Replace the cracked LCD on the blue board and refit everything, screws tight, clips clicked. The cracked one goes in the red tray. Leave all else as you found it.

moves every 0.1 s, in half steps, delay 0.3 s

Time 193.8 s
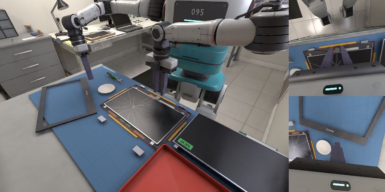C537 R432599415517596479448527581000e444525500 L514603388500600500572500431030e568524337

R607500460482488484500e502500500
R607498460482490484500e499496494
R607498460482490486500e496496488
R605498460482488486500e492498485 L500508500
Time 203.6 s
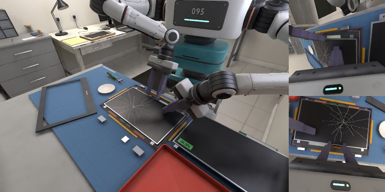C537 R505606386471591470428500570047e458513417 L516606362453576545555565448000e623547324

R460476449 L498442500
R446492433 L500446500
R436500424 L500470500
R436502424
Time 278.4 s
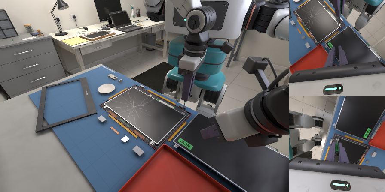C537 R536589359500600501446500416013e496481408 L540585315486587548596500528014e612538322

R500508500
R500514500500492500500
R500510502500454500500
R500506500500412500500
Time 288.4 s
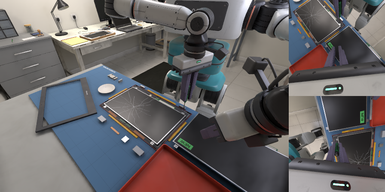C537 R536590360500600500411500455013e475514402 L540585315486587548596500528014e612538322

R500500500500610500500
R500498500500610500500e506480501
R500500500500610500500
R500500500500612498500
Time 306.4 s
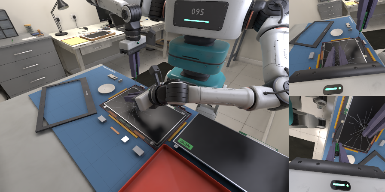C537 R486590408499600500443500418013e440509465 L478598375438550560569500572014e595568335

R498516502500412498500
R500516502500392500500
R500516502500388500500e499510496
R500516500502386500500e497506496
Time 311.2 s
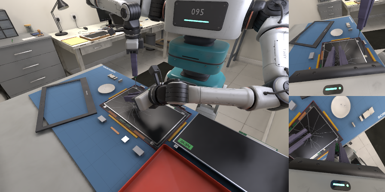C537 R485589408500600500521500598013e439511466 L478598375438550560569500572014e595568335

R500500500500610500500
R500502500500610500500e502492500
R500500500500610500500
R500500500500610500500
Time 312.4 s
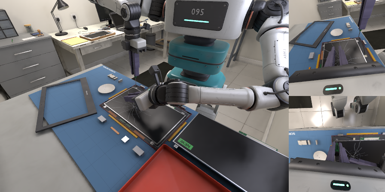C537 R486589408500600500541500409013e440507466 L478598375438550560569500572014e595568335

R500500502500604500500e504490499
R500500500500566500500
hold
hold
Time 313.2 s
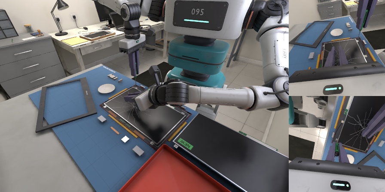C537 R485589408500600500444500417013e441505466 L478598375438550560569500572014e595568335

R502514502500492500500
R500510502500454500500
R500506500500412500500
R500506500500394500500e498506500
R500506500500390500500
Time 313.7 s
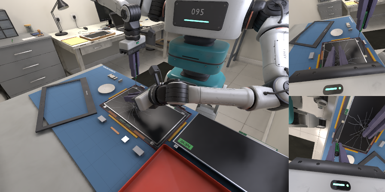C537 R486590408499600500450500414013e441506465 L478598375438550560569500572014e595567335

R500506500500388500500
R500506500500388498500
R500506500500388498500e499506504
R500506500500388500500
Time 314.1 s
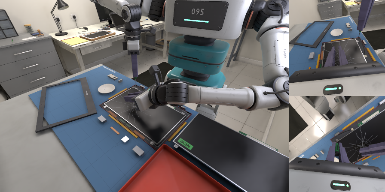C537 R486590408499600500525500403013e440507465 L478598375437550560569500572014e595568335

R500506500500388500500
R500506500500388498500
R500506500500390498500e499504504
R500506500500390500500
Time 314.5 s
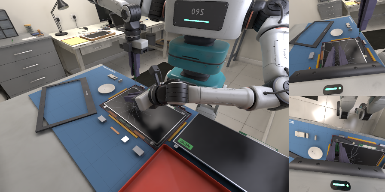C537 R486590408499600500589501454013e440508465 L478598375437550560569500572014e595568335

R500506500500388500500
R500506500502388498500
R500506500502388498500e498508500
R500506500500388500500
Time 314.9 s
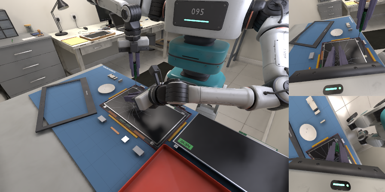C537 R486590408499600500594501534013e439509465 L478598375437550560569500572014e595567335

R500506500500388500500
R500506500500390498500e499506504
R500506500500390498500
R500506500500388500500
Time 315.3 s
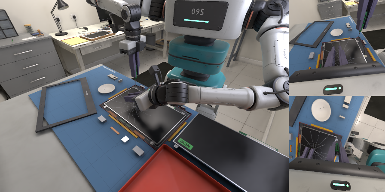C537 R486590408499600500538500593013e439511465 L478598375438550560569500572014e595568335

R500506500500388500500
R500506500502388500500e498502500
R500506500502388500500
R500506500500390500500
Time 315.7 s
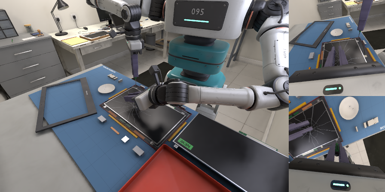C537 R486590408499600500457500590013e439513466 L478598375437550560569500572014e595568335

R500506500500390498500
R500506500500388498500e499504504
R500506500500388500500
R500504500500396500500
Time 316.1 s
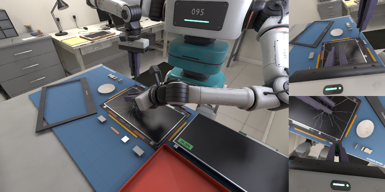C537 R486590408499600500405499530013e439514466 L478598375438550560569500572014e595568335

R500498500500434500500
R500492500500484500500
R500490502500542500500e502490502
R500496500500588500500e502490500
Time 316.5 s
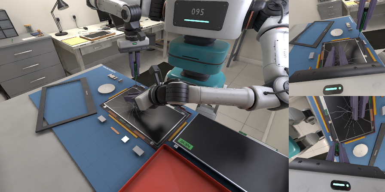C537 R486590408500600500411500455013e439514466 L478598375438550560569500572014e595568335

R500500498500606500500
R500500500500610500500e500494502
R500500500500612500500
R500500500500612500500
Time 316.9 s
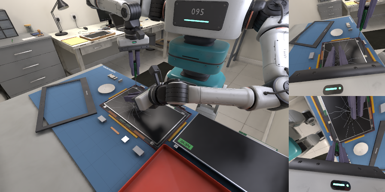C537 R486589408500600500400500493013e439513466 L478598375438550560569500572014e595567335

R500500500500610500500e500492502
R500500500500610500500
R500500500500610500500
R500500500500612500500e501490504
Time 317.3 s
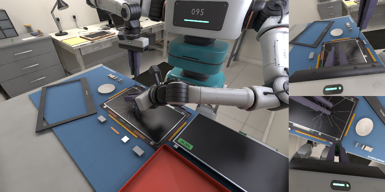C537 R486589408500600500428500570013e439511466 L478598375438550560569500572014e595568335

R500500500498612500500
R500498500498610500500
R500500500500610500500e500492502
R500500500500612500500
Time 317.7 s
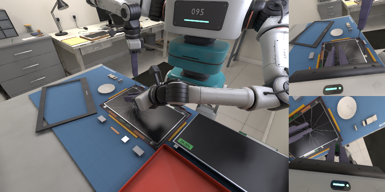C537 R486589408500600500504500600013e439510466 L478598375438550560569500572014e595568335

R500500500500612500500
R500500500500610500500e502492500
R500500500500610500500
R500500500500612500500
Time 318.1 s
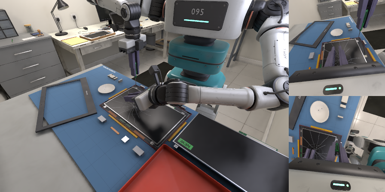C537 R486589408500600500577500564013e440509466 L478598375438550560569500572014e595567335

R500500500500612500500e502490502
R500500500500610500500
R500500500500610500500
R500500500500612500500e502490502
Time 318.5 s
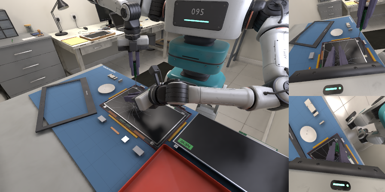C537 R486589408500600500599500486013e440507466 L478598375438550560569500572014e595568335

R500500500500612502500
R500500500500610502500
R500500500500610500500e502490502
R500500500500612500500
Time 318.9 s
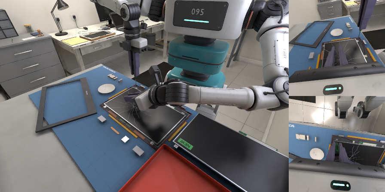C537 R485589408500600500556500417013e441505466 L478598375438550560569500572014e595568335

R500500500500612500500
R500500500500602500500
R500500500500564500500e502490502
R500500500500524500500
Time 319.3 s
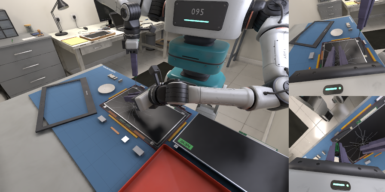C537 R486589408500600500476500403013e441503466 L478598375438550560569500572014e595568335

hold
hold
R500506500
R500512500500492500500
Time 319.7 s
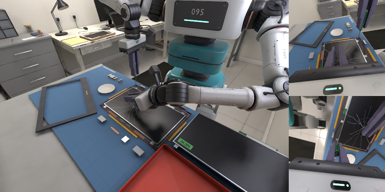C537 R486589408500600500440500420013e442502466 L478598375438550560569500572014e595568335

R500510500500452500500
R500504500500412500500
R500506500500392500500e496508501
R500506500500388500500
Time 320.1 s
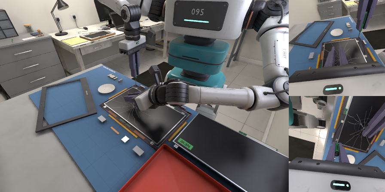C537 R486590408500600500453500412013e441503465 L478598375438550560569500572014e595568335

R500506500500388500500
R500506500500388500500e496510503
R498506500500388498500
R498506500500388500500
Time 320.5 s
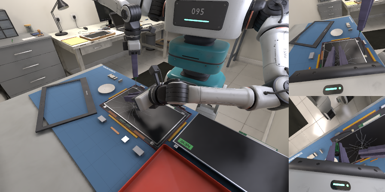C537 R486590408499600500532500405013e441505465 L478598375437550560569500572014e595567335

R500506500500388500500e498506500
R500506500500388500500
R500506500500388500500
R498506500500386500500e496508503
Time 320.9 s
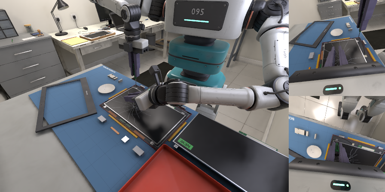C537 R486590408500600500592500460013e440507465 L478598375438550560569500572014e595568335

R498506500500386500500
R500506500500388500500
R500506500500388500500e498506500
R500506500500388498500
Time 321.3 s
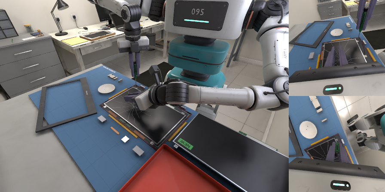C537 R486590408500600500591500542013e440508465 L478598375437550560569500572014e595567335

R500506500500388498500
R500506500500388500500e498508500
R500506500500388500500
R500506500500388500500
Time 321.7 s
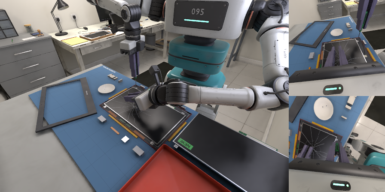C537 R486590408500600500530500595013e439510466 L478598375438550560569500572014e595568335

R500506500500388498500e499504504
R500506500500388498500
R500506500500388500500
R500506500500386500500
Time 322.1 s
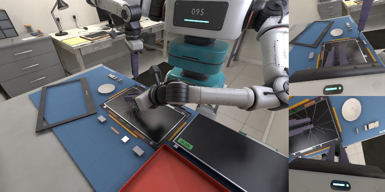C537 R486590408500600500449500586013e439510466 L478598375438550560569500572014e595568335

R500506500500386500500e498506500
R500506500500388500500
R500506500500388500500
R500504500500396500500e500504500
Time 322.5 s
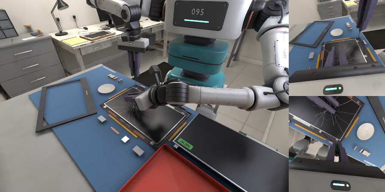C537 R486590408500600500402500520013e439512466 L478598375438550560569500572014e595567335

R500498500500434500500
R500492500500482500500
R500490500500542500500
R500496500500588500500
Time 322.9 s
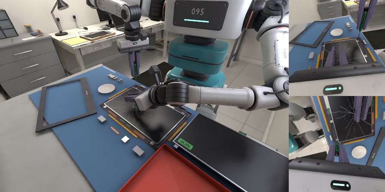C537 R486590408500600500412500453013e439512466 L478598375438550560569500572014e595568335

R500500500500606500500e502492500
R500500500500610500500
R500498500500612500500
R500500500500612500500e500490502
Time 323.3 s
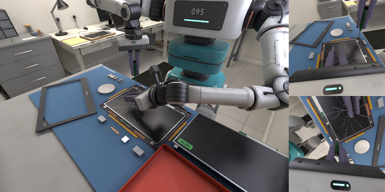C537 R486589408500600500400500504013e439511466 L478598375438550560569500572014e595568335

R500502500500610498500
R500500500500610500500
R500500500500612500500e502492500
R500500500500612500500
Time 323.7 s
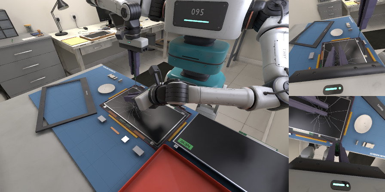C537 R486589408500600500436500577013e439510466 L478598375438550560569500572014e595568335

R500500500500610500500
R500500500498610500500e502490502
R500500500498610500500
R500500500500612500500
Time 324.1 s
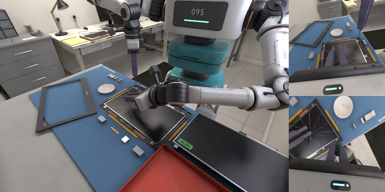C537 R485589408500600501514499599013e440509466 L478598375438550560569500572014e595568335

R500500500500612500500e502492500
R500500500500610500500
R500500500500610500500
R500500500500612500500e504490497
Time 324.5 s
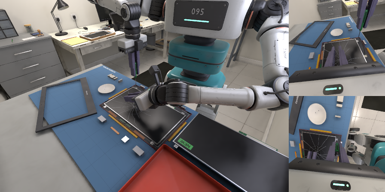C537 R485589408500600500583500556013e440507466 L478598375438550560569500572014e595568335

R500500500500612500500
R500500500500610500500
R500500500500610500500e504488499
R500500500500612500500
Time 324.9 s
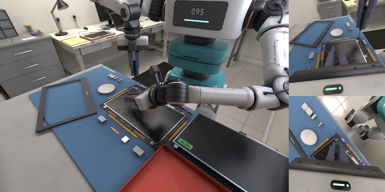C537 R485589408500600500597500476013e441505466 L478598375438550560569500572014e595567335

R502498500500612500500
R500500500500610500500e504488499
R500500500500610502500
R500500500500612500500
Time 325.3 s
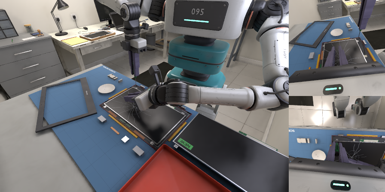C537 R486589408500600500547500412013e441504466 L478598375438550560569500572014e595567335

R500500500500612500500
R500500500500604500500e504488499
R500500500500564500500
R500500500500522500500
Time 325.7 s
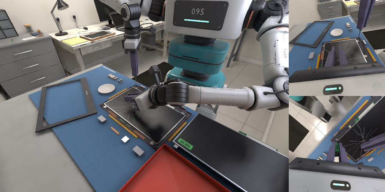C537 R486589408500600500457500410013e442502466 L478598375438550560569500572014e595567335

hold
hold
R500506500
R500512500500492500500
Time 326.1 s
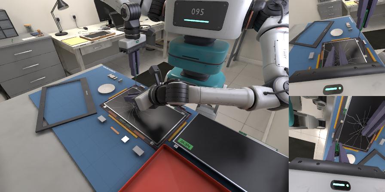C537 R485589408500600500441500420013e442500466 L478598375438550560569500572014e595568335

R500510500500454500500
R500504500500412500500e498506500
R500504500500392500500
R500504502500388500500
R500504502500388500500e496510501
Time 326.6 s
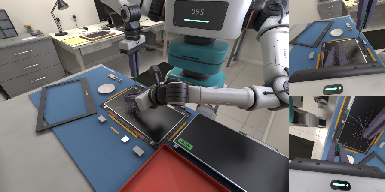C537 R486590408500600500461500408013e442501465 L478598375438550560569500572014e595568335

R500504500500388500500
R500504500500388500500
R500506500502388500500e496510501
R500506500500388500500 L500500500
